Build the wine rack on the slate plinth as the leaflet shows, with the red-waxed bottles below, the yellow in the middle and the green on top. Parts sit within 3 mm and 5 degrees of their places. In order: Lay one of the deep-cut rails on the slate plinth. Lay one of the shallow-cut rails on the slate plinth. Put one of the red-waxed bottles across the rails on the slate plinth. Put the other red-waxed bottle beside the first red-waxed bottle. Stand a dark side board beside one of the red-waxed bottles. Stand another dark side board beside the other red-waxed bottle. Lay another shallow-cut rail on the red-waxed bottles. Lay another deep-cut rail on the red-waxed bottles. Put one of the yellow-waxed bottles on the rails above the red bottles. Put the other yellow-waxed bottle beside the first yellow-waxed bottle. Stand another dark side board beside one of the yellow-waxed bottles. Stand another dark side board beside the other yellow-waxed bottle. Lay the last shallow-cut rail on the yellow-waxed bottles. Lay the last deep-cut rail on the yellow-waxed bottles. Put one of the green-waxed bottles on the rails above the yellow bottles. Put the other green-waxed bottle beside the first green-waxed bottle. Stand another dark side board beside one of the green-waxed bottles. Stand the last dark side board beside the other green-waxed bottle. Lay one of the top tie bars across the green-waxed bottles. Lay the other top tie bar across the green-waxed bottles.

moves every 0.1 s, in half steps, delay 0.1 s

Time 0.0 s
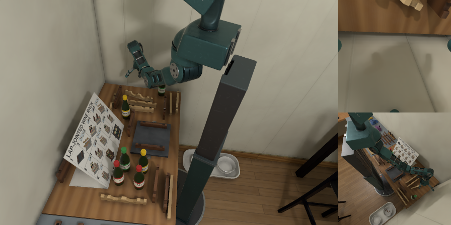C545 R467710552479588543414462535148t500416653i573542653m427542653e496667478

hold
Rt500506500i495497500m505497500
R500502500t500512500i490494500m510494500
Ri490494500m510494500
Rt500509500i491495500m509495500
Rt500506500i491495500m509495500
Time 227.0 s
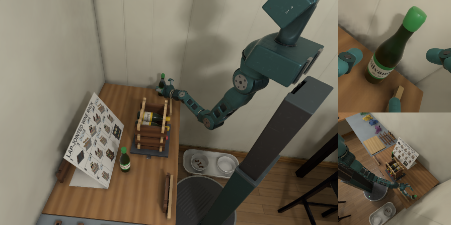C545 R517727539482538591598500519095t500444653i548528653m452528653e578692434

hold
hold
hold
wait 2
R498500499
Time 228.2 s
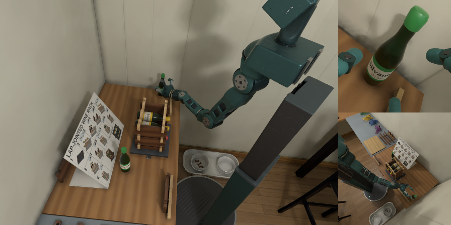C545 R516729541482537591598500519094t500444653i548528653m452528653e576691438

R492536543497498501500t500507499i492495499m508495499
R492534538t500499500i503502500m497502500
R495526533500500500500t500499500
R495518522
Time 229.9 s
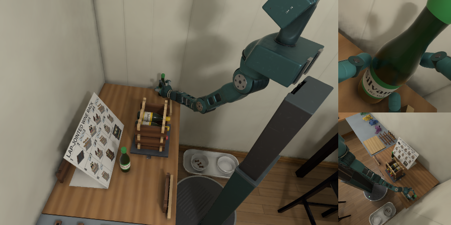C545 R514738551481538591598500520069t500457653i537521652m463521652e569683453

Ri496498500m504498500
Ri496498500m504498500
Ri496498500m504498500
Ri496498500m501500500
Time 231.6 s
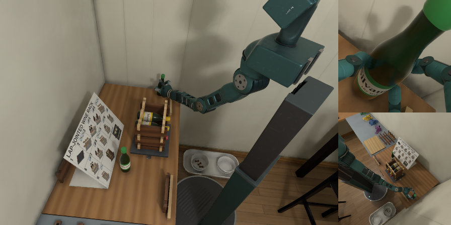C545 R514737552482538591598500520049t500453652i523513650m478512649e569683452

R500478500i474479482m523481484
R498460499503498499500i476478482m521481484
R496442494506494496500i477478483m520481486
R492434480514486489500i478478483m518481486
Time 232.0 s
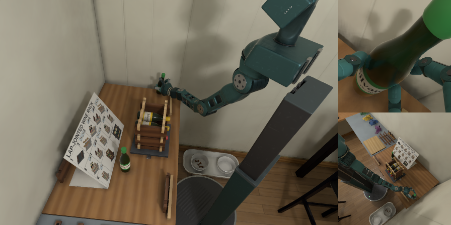C545 R513728551480536591597497523047t500452652i521512649m481511649e572686448

R485438468525476481500t500543484i478477483m518481487
R480450459533468474500i479477483m517481487
R477458457538464474500i479477483m516481487
R477464457538464474500i480476484m516480488
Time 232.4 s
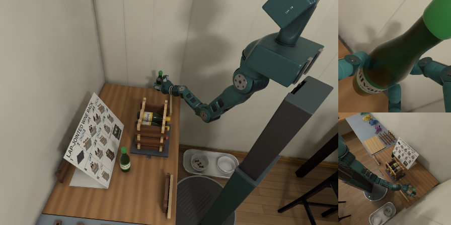C545 R509719544466522591589476539047t500452652i521512649m481511649e576690441

R477466457538464474500i480476484m515480488
R476468459538464474500i481476484m514480488
R477470457537462476500i481475484m514480489
R477470457537462476500i482475484m513480489
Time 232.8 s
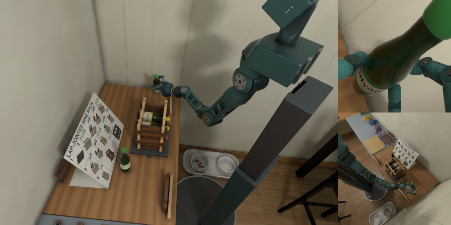C545 R503712534445506583569448550047t500452652i521512649m481511649e578691437

R477472457537464476500i482475485m512480490
R476472459538464477500i483474485m512479490
R476472459538462477500i483474485m511479490
R478472460538462479500i484473485m510479491
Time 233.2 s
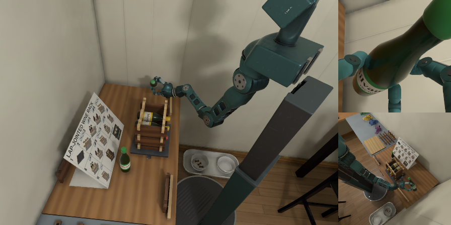C545 R498707525424497565544424548047t500452652i521512649m481511649e579692437

R478472460538462479500i484474485m510479490
R476470459538462479500i484474486m509478491
R476470459538462479500i484474486m508478491
R474472458538464479500i484474486m508478491
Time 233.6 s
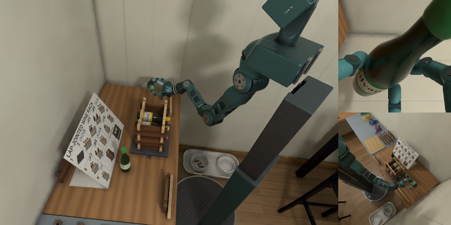C545 R492700514407496538516406531047t500452652i521512649m481511649e578691439

R474470458538462479500i484474486m508478491
R475470456538462479500i484474486m508478491
R476470459539462479500t500543483i484474485m508478491
R477472457539462479500i484474485m508478491
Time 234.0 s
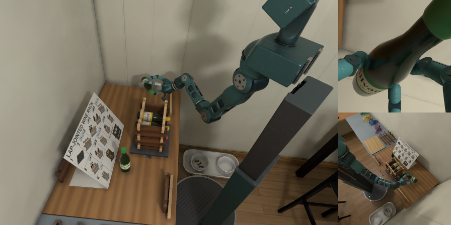C545 R486695505401505511496400505047t500452652i521512649m481511649e575689442

R475470456538462479500i484474485m507478491
R475470456538462479500i484474486m507478492
R473470455538462479500i484474486m507478492
R473472455538462479500i484474486m507478492
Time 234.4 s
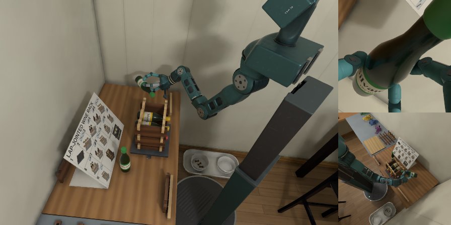C545 R481690494403521487483405475047t500452652i521512649m481511648e569686447

R474472453538462479500i484474486m507478492
R475472452538462481500i484474486m507478492
R473472451538462481500i484474486m507478492
R474474449538462481500i484474486m507478492
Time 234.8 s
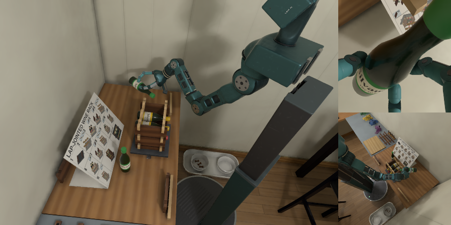C545 R476685485412539471480417448047t500452652i521512649m481511648e560682449

R473476446538462479500i484474486m506478492
R473478446539462479500i484474486m506478492
R471478445538464481500i484474486m506478492
R474482445538464483500i484474486m506478492
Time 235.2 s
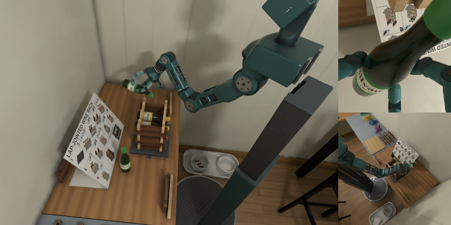C545 R471682474429560463487438423047t500452652i521512649m481511648e550677448

R478482446535466484500i484474486m506478492
R482486455530472486500i484474486m506478493
R486488466523478489500i484474486m506478493
R490492479514486494500i484474486m506478493
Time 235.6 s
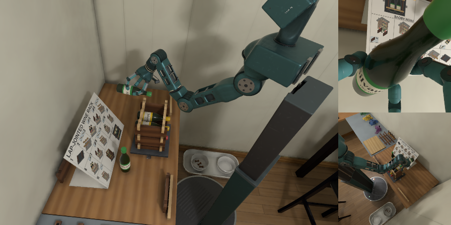C545 R467680464444575465499457410047t500452652i521512649m481511649e541673443

Ri484474486m506478493
R501496498i484474486m505478493
R503498499500500500500i484474486m505478493
Ri484475486m505478493
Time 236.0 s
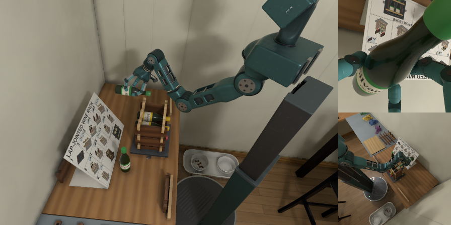C545 R467679463446577465501459409047t500452652i521512649m481511649e540672443

Ri484475486m505478493
Ri483475486m505478493
R502498501i483475486m505478493
R504498502i483475486m505478493
Ri483475486m505478493
Ri483475486m505478493
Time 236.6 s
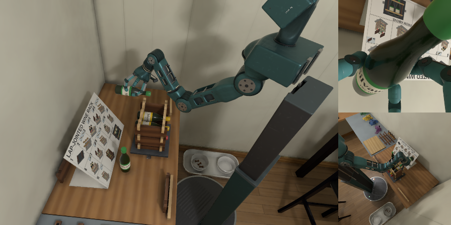C545 R467679463446577465501459409047t500452652i521512649m481511649e540673443

Ri483475486m505478493
Ri483475486m505478493
Ri483475486m505478493 B499500500
Ri483475486m505478493 B491500500
Ri483475486m505478493 B477500500
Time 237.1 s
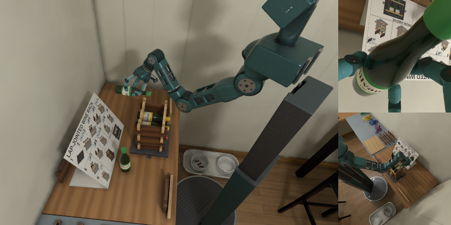C545 R469680465446577466499459409047t500452652i521512649m481511649e541673442

Ri483475486m505478493 B462500506
R512490490502500501500i483475486m505478493 B450499513
Ri483475486m505478493 B442498513
Ri483475486m505478493 B440498511
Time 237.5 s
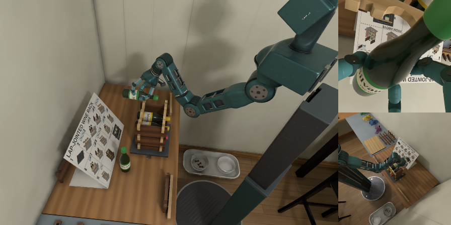C545 R482679451446577466500459409047t500452652i521512649m481511649e554672429

Ri483475486m505478493 B444498508
Ri483474486m505478493 B453498506
Ri483474486m505478493 B466498506
Ri483474486m505478493 B482498504
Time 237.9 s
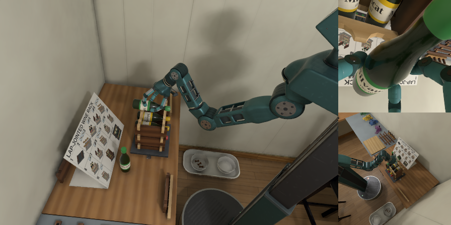C545 R495679434446577466501460408047t500452652i521512649m481511649e568673413

Ri483474486m505478493
Ri483474485m505478493
Ri483474485m505478493
Ri483474485m505478493
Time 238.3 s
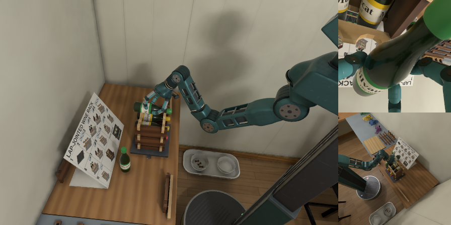C545 R494680433447577465501459409047t500452652i521512649m481511649e568673412

Ri483474486m505478493
Ri483474486m505478493
Ri483474485m505478493
Ri483474485m505478493
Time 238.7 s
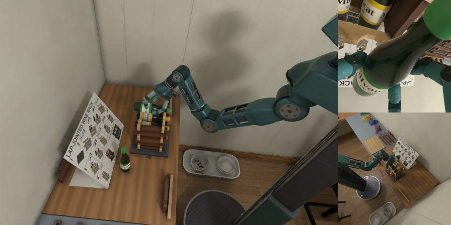C545 R496679433446577465501460409047t500452652i521512649m481511649e568672412

Ri483474485m505478493
Ri483474485m505478493
R503500499i483474485m505478493 B500500500
R505510498i483474485m505478493
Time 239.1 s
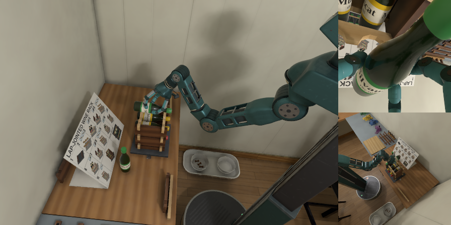C545 R495680433446577465501459409047t500452652i521512649m481511649e568673412

R504522500i483474485m505478493
R502526501i483474485m505478493
R501524503i483474485m505478493
R502514501i483474485m505478493
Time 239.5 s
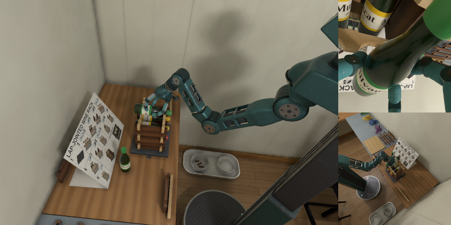C545 R495685433446577465501459409047t500452652i521512649m481511649e571675411

Ri483474485m505478493
Ri483474485m505478493
Ri483474485m505478493
R500498500i483474485m505478493
R500502500500498500500i483474485m505478493
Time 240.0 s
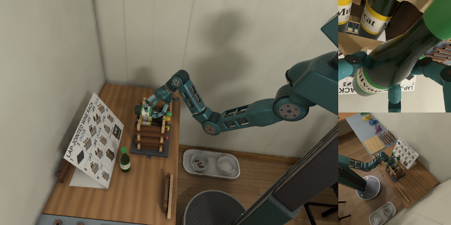C545 R496686433446577465501459409047t500452652i521512649m481511649e571675411

R501506498i483474485m505478493
R501510498500496500500i483474485m505478493
R501510498i483474485m505478493
R503510499i483474485m505478493
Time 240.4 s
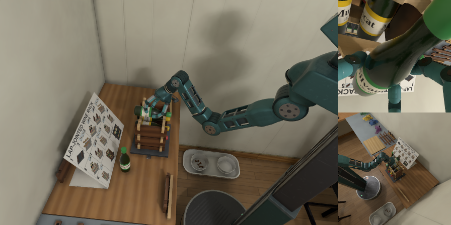C545 R495688433447577464503459409047t500452652i521512649m481511649e572676411

R503510499i483474485m505478493
R502510501i483474485m505478493
R502508501i483474485m505478493
R502508501i483474485m505478493
